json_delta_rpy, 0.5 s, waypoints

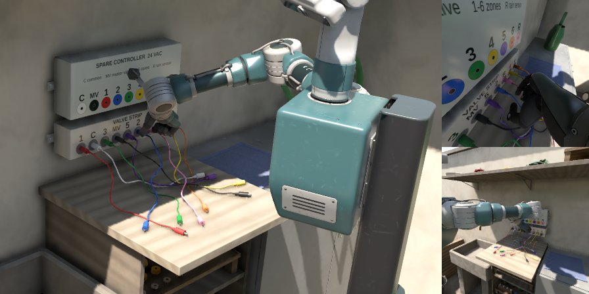R 620 -370 128, 48 -9 -87, -17 -99 0, 9, tips 18 29 106, 18 64 108, 7 43 75, -10 40 66, -22 39 59. Base. Camera -255 1251 864, 35 -86 -38, -91 -41 9

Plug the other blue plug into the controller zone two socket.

{"arm": {"position": {"x": 1.6, "y": 0.1, "z": 1.8}, "rotation": {"roll": -0.2, "pitch": -0.2, "yaw": -0.3}, "thumb": {"thumb_x": 0.1, "thumb_y": -0.9, "thumb_z": 0.2}, "index": {"index_x": 0.0, "index_y": -0.3, "index_z": -0.1}, "middle": {"middle_x": 0.0, "middle_y": 0.1, "middle_z": 0.2}, "ring": {"ring_x": 0.0, "ring_y": -0.1, "ring_z": 0.0}, "little": {"little_x": 0.5, "little_y": 0.4, "little_z": -0.3}}, "base": {"forward": 0.0, "left": 0.1, "turn_left": 0.0}}
